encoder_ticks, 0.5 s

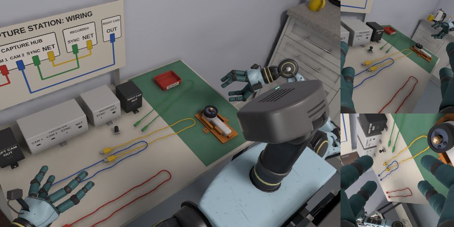R joints -19 53 44 124 -77 80 -29, 419 -327 187, 54 62 -57, -44 -37 -82, 56, tips 19 -36 131, 19 36 131, -19 36 131, -19 -36 131. L joints -2 26 52 119 -64 96 -112, 372 332 246, 51 -86 -7, -78 -49 39, 112, tips 19 66 131, 19 -66 131, -19 -66 131, -19 66 131. Torso joints 610. Base. Camera -46 394 897, 50 -47 -73, -61 -79 8
1832,2651,2554,3456,1169,2954,1713,56,19,-36,131,19,36,131,-19,36,131,-19,-36,131,2025,2348,2638,3398,1325,3145,778,112,19,66,131,19,-66,131,-19,-66,131,-19,66,131,610,0,0,2048

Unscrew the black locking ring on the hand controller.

1818,2934,2435,3432,1138,2913,2542,60,19,-37,131,19,38,131,-19,38,131,-19,-38,131,2025,2348,2638,3397,1325,3145,778,112,19,66,131,19,-66,131,-19,-66,131,-19,66,131,610,0,0,2048
